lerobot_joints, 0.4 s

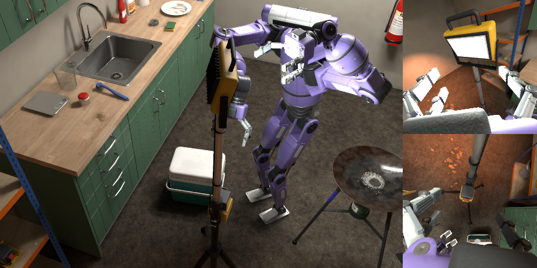R joints 117 15 -78 73 -96 63 -138, 554 328 1222, 37 38 -85, 71 -70 -1, 128. L joints 83 114 -21 104 -99 66 -144, 493 446 1666, 97 16 -18, 16 -99 0, 128. Torso joints 533. Camera 1141 1340 2418, -29 -65 -70, -91 41 0
{"right_j1.pos": 117.2, "right_j2.pos": 15.0, "right_j3.pos": -78.0, "right_j4.pos": 73.1, "right_j5.pos": -95.7, "right_j6.pos": 63.1, "right_j7.pos": -137.9, "right_grip.pos": 100, "left_j1.pos": 83.1, "left_j2.pos": 114.4, "left_j3.pos": -20.6, "left_j4.pos": 104.3, "left_j5.pos": -98.8, "left_j6.pos": 65.8, "left_j7.pos": -143.8, "left_grip.pos": 100, "t1.pos": 532.8}

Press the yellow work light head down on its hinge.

{"right_j1.pos": 117.5, "right_j2.pos": 15.1, "right_j3.pos": -77.8, "right_j4.pos": 72.8, "right_j5.pos": -95.4, "right_j6.pos": 63.3, "right_j7.pos": -138.3, "right_grip.pos": 100, "left_j1.pos": 83.7, "left_j2.pos": 111.8, "left_j3.pos": -18.7, "left_j4.pos": 103.1, "left_j5.pos": -100.7, "left_j6.pos": 68.0, "left_j7.pos": -144.7, "left_grip.pos": 69, "t1.pos": 532.7}
